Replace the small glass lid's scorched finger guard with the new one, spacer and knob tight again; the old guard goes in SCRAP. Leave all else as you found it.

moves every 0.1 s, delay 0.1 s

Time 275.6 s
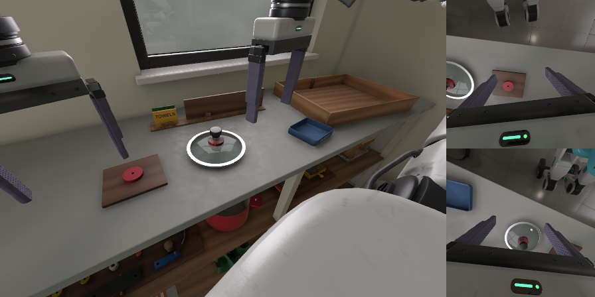C539 R527546345500600500426500432128e594498315 L438554302500600500426500432128e410499234

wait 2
R501500501500501501500
R501500502500504502500
R502501503499506503500
R503501504499508504500
R504501505499510505500e509508497
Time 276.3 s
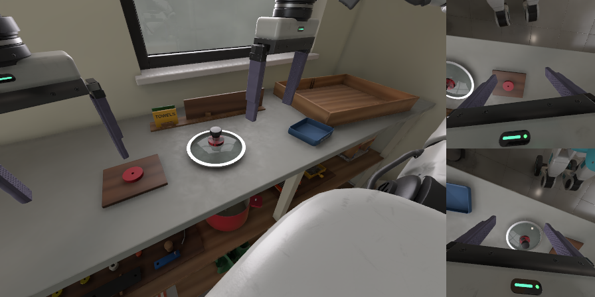C539 R528547346496600500421496439128e596501315 L438554302500600500426500432128e410499234

R504502506498512506500e510510497
R503503506497513507500e511514498
R502504507497515509500e512518499
R501504508496516509500e512520500
R500505508495517510500e511523502
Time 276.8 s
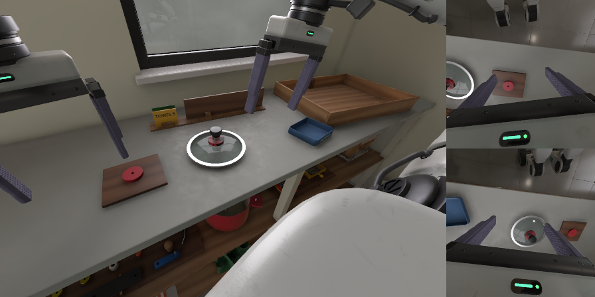C539 R530548349482598498410483459128e601507314 L439554302500600500426500432128e410499234

R497507508493518510500
R494508508492518510500
R490508508491518510500
R486507507490518511500e502528508
R483507506489517510500e499531511
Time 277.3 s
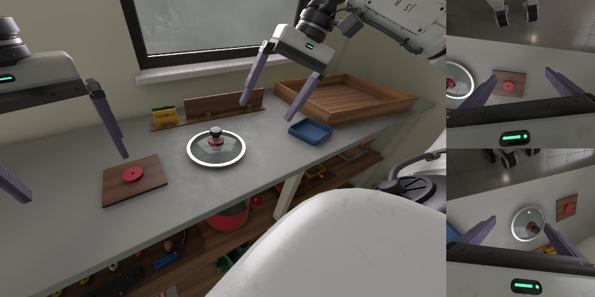C539 R526552354459591492409459499128e606523317 L438554302500600500426500432128e410499234

R479507506488515509500e494531515
R476506504487514508500e491526516
R473505502486513506500e488523516
R473505500486512504500e484520517
R472504499486510502500e482516517 Le500500499
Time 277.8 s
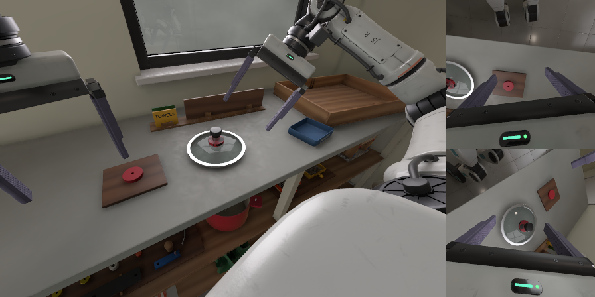C539 R512556356445582484419452533128e600537325 L438554302500600500426500432128e410499234

R473503497487509499500e480511519
R472502495487508496500e477506520
R474503495489507494500e476500517 Le500498500
R479502495491507492500e478496515 Le501500500
R482502496493507490500e478492514 Le501501499
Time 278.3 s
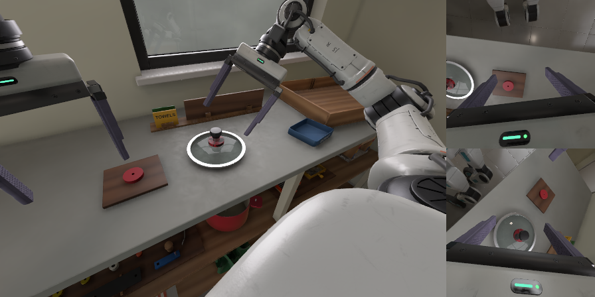C539 R499558354448581474422468554128e588540335 L439555302500600500426500432128e410499234

R485501497495507489500e478489512
R489500499497507488500e479485510 Le499502501
R493500500499507487500e481483508
R496499502501508486500e482480506
R499497504502509486500e484478504
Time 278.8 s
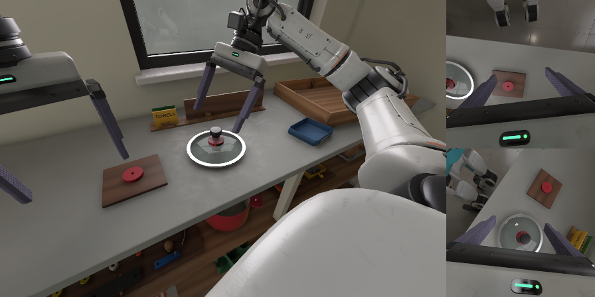C539 R493557353463589475425487565128e578534340 L438554302500600500426500432128e410499234

R502495506503509487500e486478502
R504494507504509487500e486478501
R506493508504510488500e489478499
R507491508505510489500e492478497
R509490508505510490500e494480496
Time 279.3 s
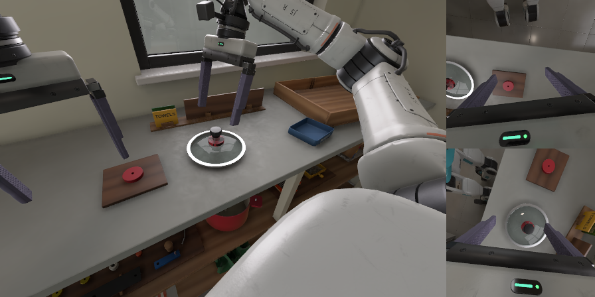C539 R496554357484598486438501579128e570519340 L439554302500600500426500432128e410499234

R509490508505510491500e494481496
R509490508505509492500e494483496
R508490507505508493500e496484495
R508491506505507495500e497487496
R506492505504505496500e498490496
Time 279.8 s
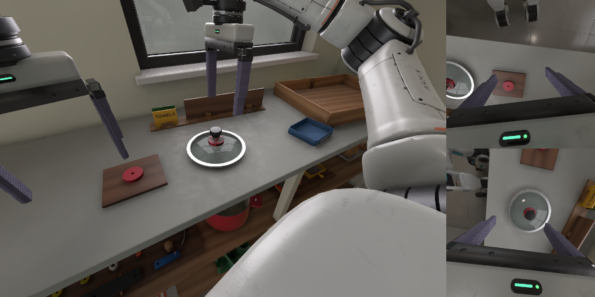C539 R501548361496600497452501588128e567510338 L438554302500600500426500432128e410499234

R505494504503504497500e499493497
R503496503502503498500e499495498
R502498501
R501500500500501499500
hold
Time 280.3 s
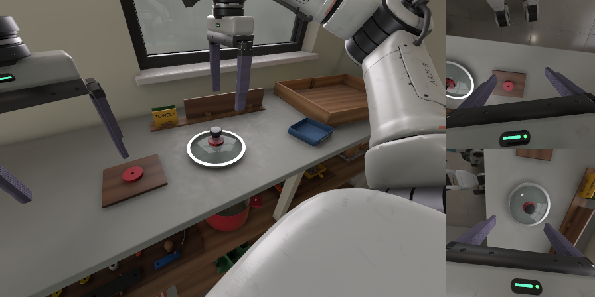C539 R502546362500600500457500590128e567508337 L439554302500600500426500432128e410499234

R500500500
hold
R500501500500501500460 L501500501500501500460
R499504501500506500460e502497498 L505502504502502501460
R498508502500511500460e502495497 L511505509504504501460
R497511502500516500500e502497498 L519507516508508502460
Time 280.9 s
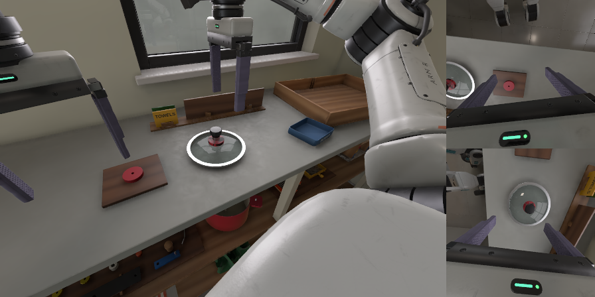C539 R502547363500600500463500593128e567506337 L440555304499600502425501434111e411499235

R497513502500518500500 L525510521510512503470
R496515502500519501460 L529511524511513503500
R496516503500519501469 L531511525512513503500
R496516503500519500500 L531511525513514503500e509501508
R495515503500519500500 L531511525513514503500e510501509
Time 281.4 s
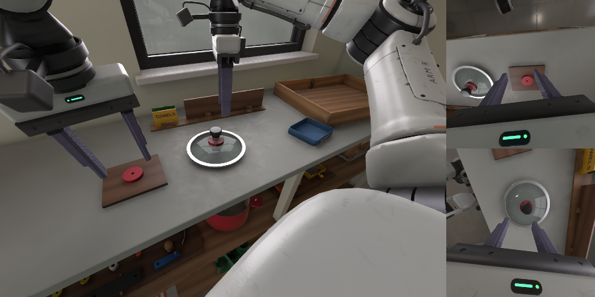C539 R500554364500600500493500600058e567508337 L453560314496598519413507451070e414501239

R495514503500519500500 L531510526513514503500e510503510
R495513504500520500500 L532510526512514503500
R495513504500520500500 L532511525512514503500
R495512503500519500500 L532511525513514503500
R495511503501519500500 L532511526513513503500
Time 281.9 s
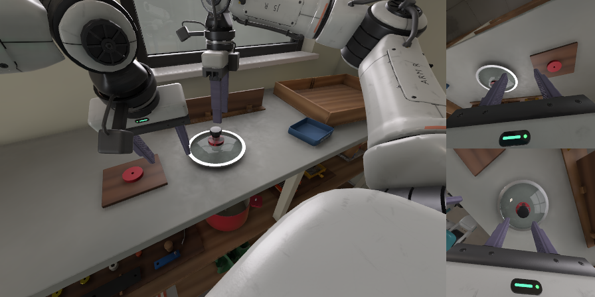C539 R497563366500600499533500594058e565509338 L472566329500590544402509480070e421503246

R495509503501519500500 L532512526512513503500e514507513
R495509504500519500500 L528515526512514503500e512508512
R495508504500518500500 L523516526512514503500
R495507503500515500500 L518518525512513503500
R496505502500512501500 L513517523512512503500
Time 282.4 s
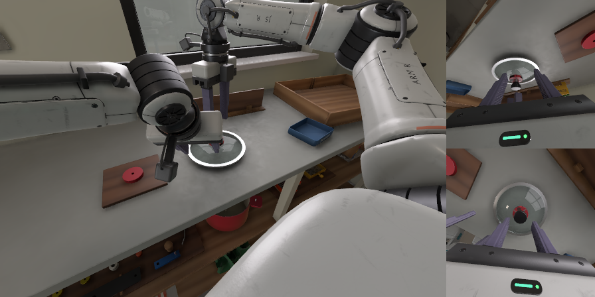C539 R495568368501600500563500577058e563510339 L487574343508578562400504507070e427510252

R498502501 L507513517509509502500
R499500500500502500500 L503508511505505501500
L501504505502502500500
R500500500 L499501501501501500500
hold
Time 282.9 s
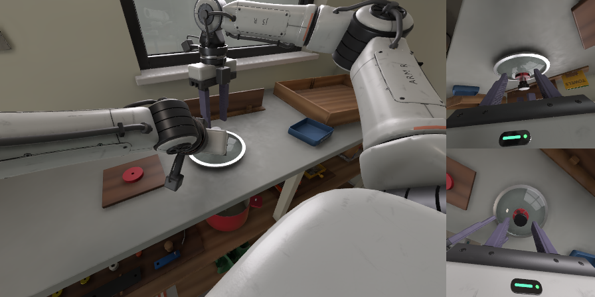C539 R494569368500600500570500572058e562510339 L491579350514571569402500520070e427514254

hold
R500503500500504500500 L500505502
R500505500500509500500 L501511504
R500508500500513500500 L501517504
R500509500500516500500 L500518503e504507504
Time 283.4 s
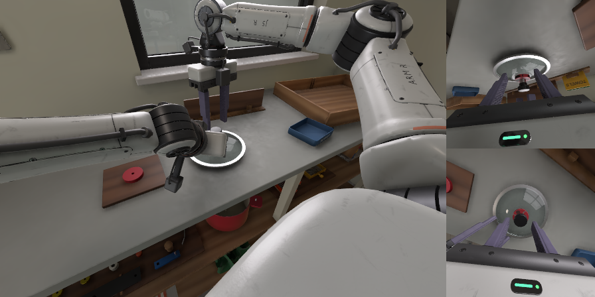C539 R494570368500600500576500565058e563510339 L490583351514571569402500520070e427517255

R500510500500517500500 L500515502
R500510500500518500500 L500511501
R500509500500518500500 L500509500
R500509501500517500500 L500510499
R500509501500514500500 L500511499
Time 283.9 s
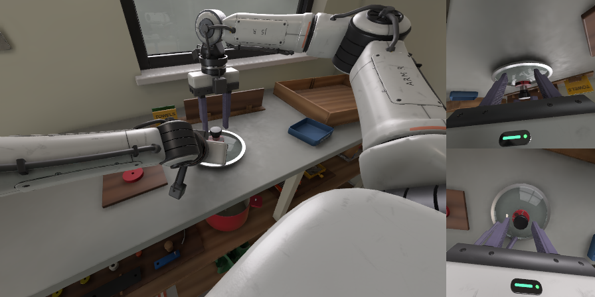C539 R494575368500600500593500537058e563512340 L491587352514570570402500520070e428518256

R500507501500513500500
R499504501500518500500
R499502501500526500500
R500501501500536500500e499494498
R500500501500544500500
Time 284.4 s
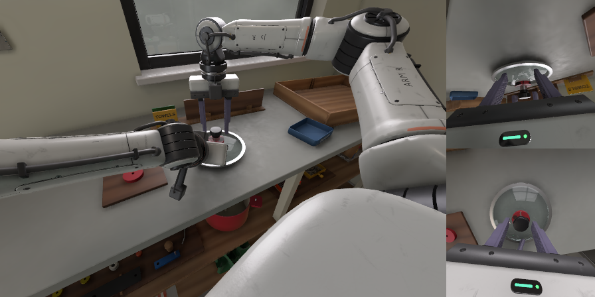C539 R494578368500600500600500499058e563511340 L491587352514569571402500520070e428519256

R500500501500547500500e500501500
R500501501500548500500
R500501501499548500500
R500500501499548500500
R500501501500548500500
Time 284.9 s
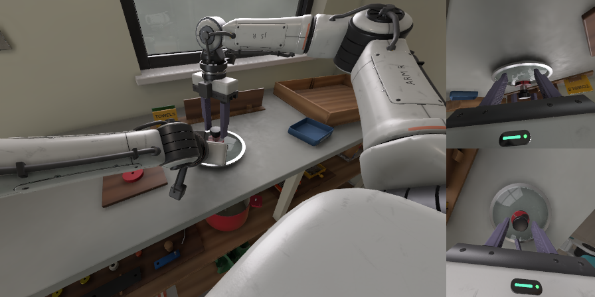C539 R494577368500600500562500422058e563510340 L491587352514569571402500520070e428518256

R500501501500547500500
R499501501500540500500
R500501502500531500500
R500501501500518500500
R500501501
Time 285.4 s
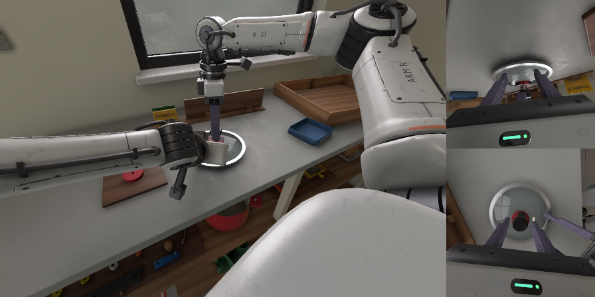C539 R494577368500600501495501400058e563509339 L491587352514569571402500520070e428519256

hold
hold
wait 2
R500502502
hold
hold
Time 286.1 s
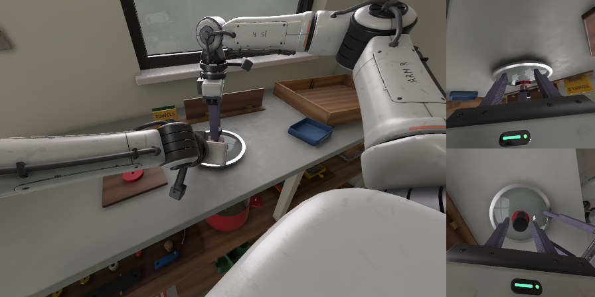C539 R494577369500600501493501400058e563509339 L491587352514569571402500520070e428518256

hold
R500501501499500500460
R500501501499500500460
R499501501500500500460
R499501501500500500460
R500501501500500500490
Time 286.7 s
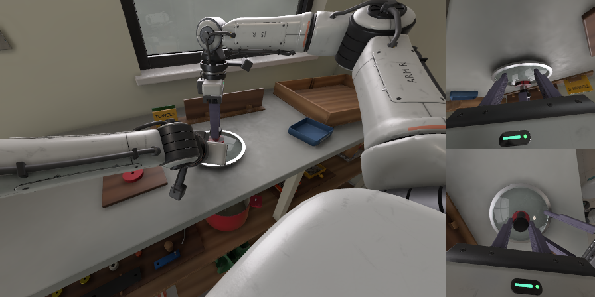C539 R494577369500600500493500400038e563509339 L491587352514569571402500520070e428518256

R500501501500500500490
R500501501500488500490e499497499
R500501501500466500500
R500501501500450500500
R500501501500445500500
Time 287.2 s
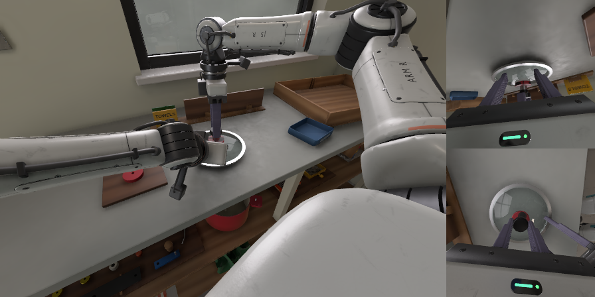C539 R494577369500600500526500403038e563509339 L491587352514569571402500520070e428518256

R500501501500444500500
R500501501500444500500e500504502
R500501501500444500500
R499501501500444500500
R499501501500445500500
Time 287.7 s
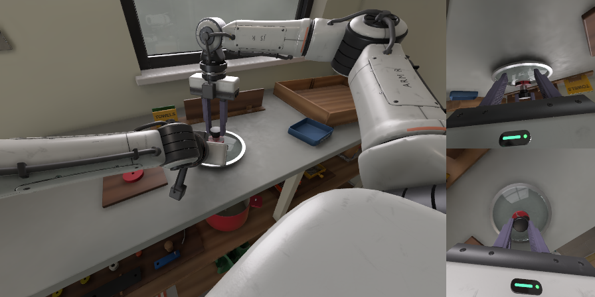C539 R494578369500600500599500484038e563513341 L491587352514569571402500520070e428519256

R500501501500445500500e501501500
R500501501500444500500
R500501501500444500500
R499501501500444500500
R499501501500444500500
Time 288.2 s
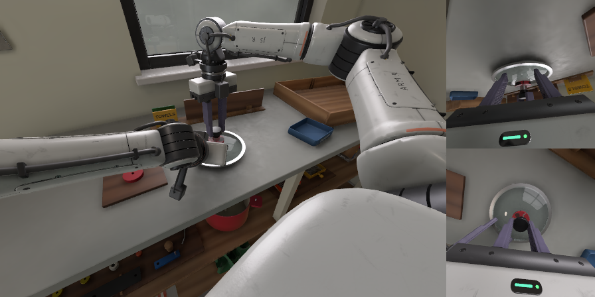C539 R494577369500600500563500577038e563515341 L491587352514569571402500520070e428519256

R499501501500445500500e499502501
R500501501499445500500
R500501501499444500500
R499501501499444500500
R499501501499444500500e500501500
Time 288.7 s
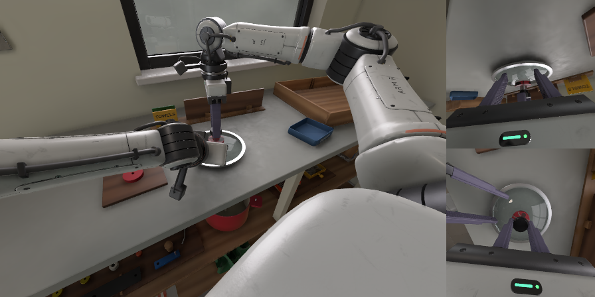C539 R494577369500600500465500594038e563518342 L491587352514569571402500520070e428519256

R499501501499444500500
R499501501499445500500
R500501501499445500500
R500501501500444500500e499502501
R499501501500444500500
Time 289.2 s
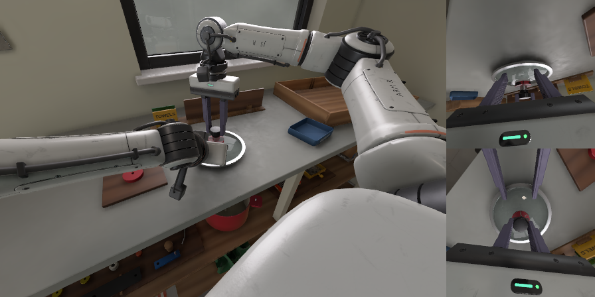C539 R494577369500600500401500517038e563519342 L490587352514569571402500520070e428519256

R499501501500445500500
R499501501500445500500
R500501501500444500500e499501501
R500501501500444500500
R500501501500457500500
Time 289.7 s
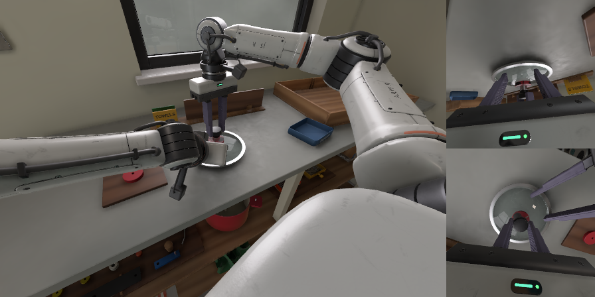C539 R494577369500600500435500424038e563521343 L490587352514569571402500520070e428519256

R499501501500479500500
hold
hold
R500501501500500500514
hold
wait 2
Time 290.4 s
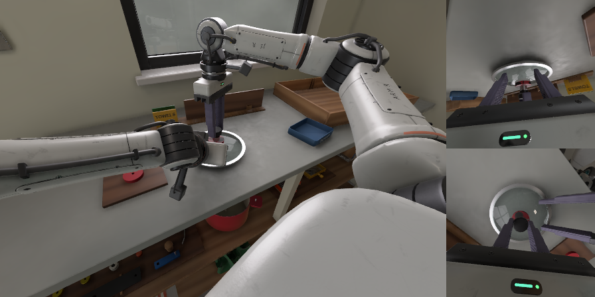C539 R494578369500600500451500413042e563522343 L491587352514569571402500520070e428519256

hold
hold
R500501501500504500500
R500501501500523500500
R499501502500543500500e499495499
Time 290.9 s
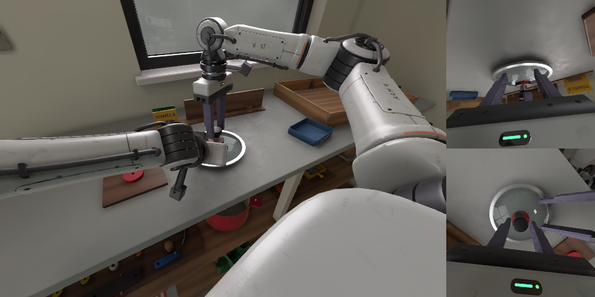C539 R494577369500600500439500421052e564521343 L491587352514569571402500520070e428519256

R499501502499553500500
R500501501499555500500
R501501501500556499500
R500501501500556499500e500494498
R500501501500556500500
